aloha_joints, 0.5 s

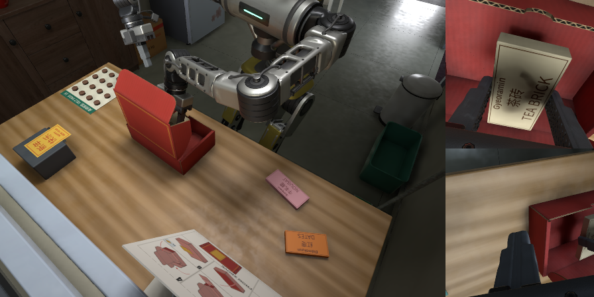R joints 114 87 -116 124 -72 68 -165, 346 -271 160, 9 43 -90, -34 86 38, 0. L joints 87 7 -100 99 66 -85 104, 425 -33 89, 33 6 -94, -17 99 0, 58. Torso joints 381. Base. Camera 687 496 699, -41 -45 -79, -74 67 1
[1.511, 0.126, -1.737, 1.721, 1.150, -1.486, 1.816, 0.52, 1.987, 1.514, -2.026, 2.168, -1.258, 1.187, -2.884, 0.00, 0.381, 0.000, 0.000, 0.000]

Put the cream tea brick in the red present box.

[1.404, 0.095, -1.844, 1.631, 1.029, -1.372, 1.837, 0.50, 1.984, 1.514, -2.029, 2.168, -1.260, 1.183, -2.886, 0.00, 0.383, 0.000, 0.000, 0.000]
